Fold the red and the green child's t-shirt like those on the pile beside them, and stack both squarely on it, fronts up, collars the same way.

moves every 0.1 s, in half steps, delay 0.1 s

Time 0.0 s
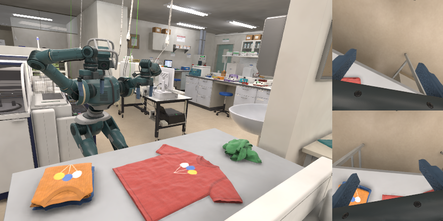C516 R406550500499600499561501579110e334511511 L473563557500600500561500579110e485521630

hold
B503500499
B509500496
B519499492
B529499488
B538498484
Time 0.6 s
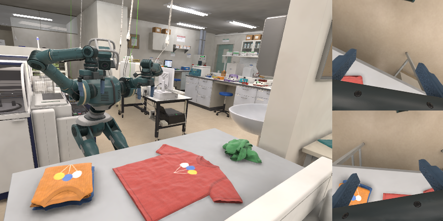C516 R409550495499600499563501578110e337511507 L477563551500600500562500578110e491521623

B545498480
B552497477
B558497475
B563496473
B566496471
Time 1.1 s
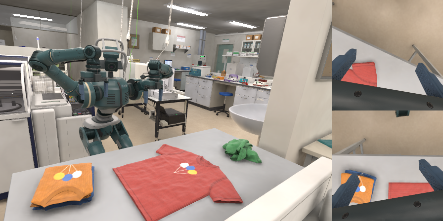C516 R421550471499600499570501571110e349511492 L494563520500600500570500572110e513521594

B569496470
B570496470
B570495470
B568495470
B565496471
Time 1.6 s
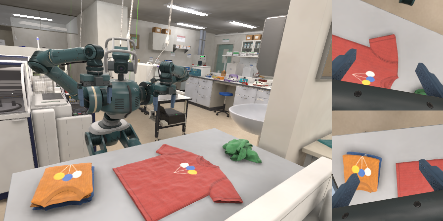C516 R431550444499600500577501564110e362511471 L508563486500600500577500564110e536521554

B561497474
B556497476
B549497479
B542498482
B533499485
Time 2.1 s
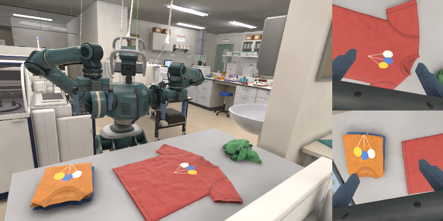C516 R437550420499600500583501556110e371511454 L518563454500600500582500557110e552521521

B525499489
B515499493
B506499497
hold
hold
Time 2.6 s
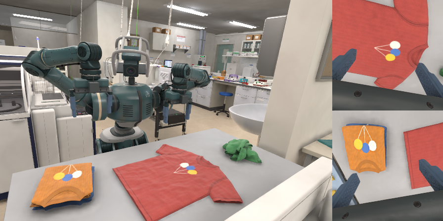C516 R438550415499600500584501555110e373511449 L519563448500600500583500555110e555521513

hold
hold
hold
hold
R500500500500502500500
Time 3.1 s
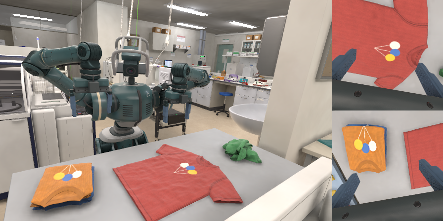C516 R438550416499600500584501555110e373511449 L519563448500600500583500555110e555521513

R497498497500506498500
R493496495499510496500
R488496492499516494500
R484494491500522492500
R481494490500528492500
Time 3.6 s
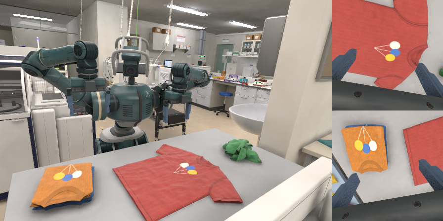C516 R435549414504600499591497542110e370512450 L519563448500600500583500555110e555521513

R478492486500534490500
R476492485501538487500
R472492484503542485500
R469494482504546483500
R467494481506552480500
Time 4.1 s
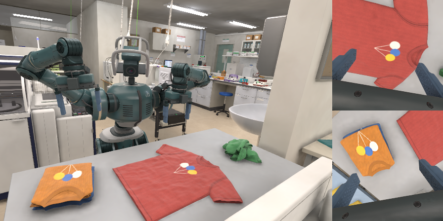C516 R428547410517598497598483504110e362517453 L519563448500600500583500555110e555521513

R467496481509556477500
R467498479511558477500e462534515
R467500479515560476500
R469502480519560473500
R473506479522562472500
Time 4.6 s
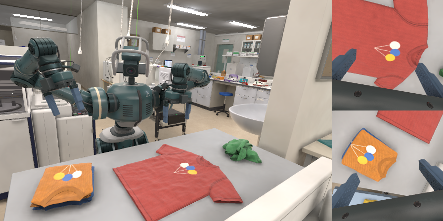C516 R419547405535593495583466455110e352528456 L519563448500600500583500555110e555521513

R476508477526562471500
R483510477530562469500
R489514478536562467500
R497516478540560468500
R505516478544556469500
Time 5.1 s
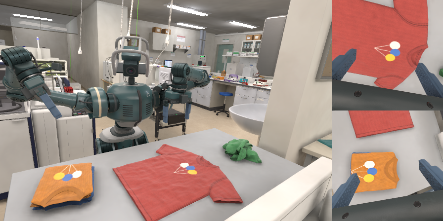C516 R415551398560580494527473408110e345544454 L519563448500600500583500555110e555521513

R514516478549552471500
R524514480553550470500e505556476
R535512482555546471500e513560466
R545510482558542475500e522560462
R554510484563538478500e530552458 Le500498500
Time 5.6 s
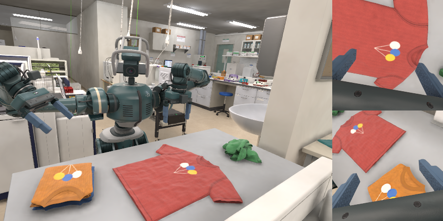C516 R424555393578563500483521404110e348560447 L519563448500600500583500555110e555521513

R563508488564534484500e535544455
R570508490565530489500e543534453
R574512493567526495500e547528455
R577520497566524503500e553520453
R582526500565524514500e557512454
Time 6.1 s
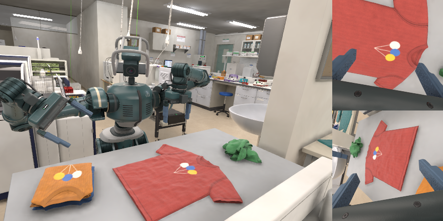C516 R444559391582555515463571441110e360569435 L519563448500600500583500555110e555521513

R582532502565524522500e563502453
R579536507562522529500e564494457
R576540510555524537500e565488461
R572540512549526542500e564478465
R566538512543528546500e565472469
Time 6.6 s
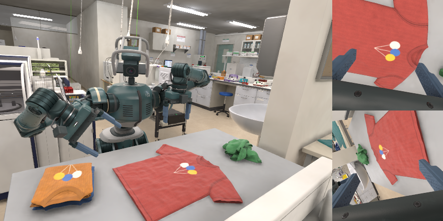C516 R463568393570566528434574488110e377567423 L519563448500600500583500555110e555521513

R558534512536530549500e562466474
R550530511529534549500e559460479 Le500500500
R543526509521536549500e554458486
R534520505515538548500e557454487
R527514502511538547500e550452495
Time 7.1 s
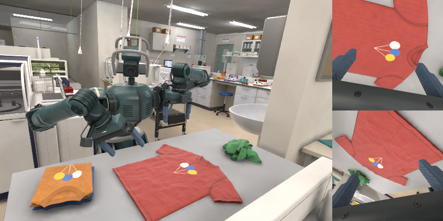C516 R476575395544585529411537528110e393556418 L519563448500600500583500555110e555521513

R520508498505540542500e545450498
R513506495499540539500e541452501
R510500492496538536500e540456503
R506498490493538532500e534458507
R502494489492536528500e530462507
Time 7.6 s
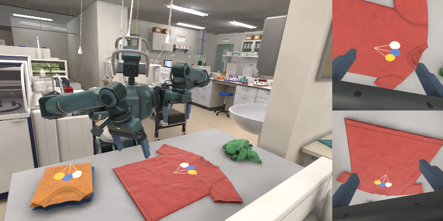C516 R479576394520597517420507560110e405544418 L519563448500600500583500555110e555521513

R497492488491534525500e526464508
R497490486490530521500e523468509
R497490488489526517500e520474508
R495488489489524515500e516476509
R496490491490520512500e510478510
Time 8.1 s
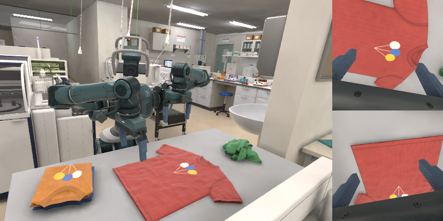C516 R478573390503600503440500580110e411536421 L519563448500600500583500555110e555521513

R497492495494514508500
R497494497495508505500
R497498497497506503500
hold
R500500500
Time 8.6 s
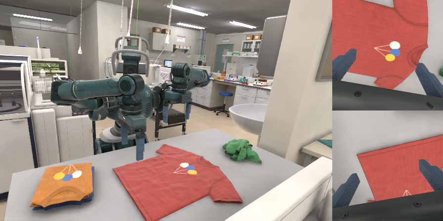C516 R478572389500600500446501584110e412533422 L519563448500600500583500555110e555521513

hold
hold
R502502500 L506502499500496500500
R503506497502500500496 L514506497500490500496
R505512495 L523510495500484500500
